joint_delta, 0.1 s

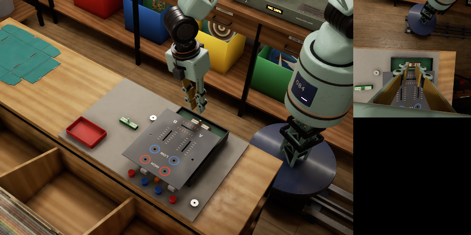R joints 4 35 109 9 47 -31, 691 -7 154, -17 12 -98, -33 93 18, 24. Torso joints 166. Base. Camera 1253 761 1154, -35 -56 -75, -87 49 4

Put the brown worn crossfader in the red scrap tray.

R456474581418348556500 B500500500
